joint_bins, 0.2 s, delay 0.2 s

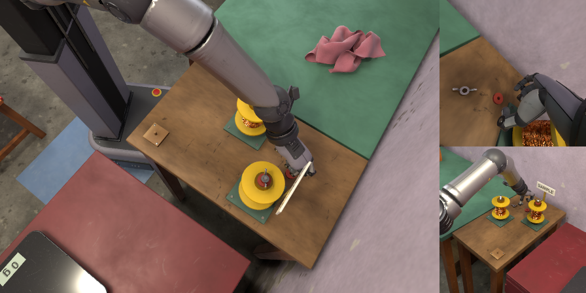R joints 117 25 2 74 100 21 -94, 616 -356 55, -1 0 -100, 78 -63 -1, 27, tips 13 12 91, 13 67 91, 5 37 62, -8 34 55. Torso joints 764. Base. Camera 466 -582 703, -3 36 -93, 99 12 1

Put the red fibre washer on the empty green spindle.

128 128 129 127 128 128 127 85 128 128 128 128 128 128 128 128 128 128 128 128 128 128 128 128
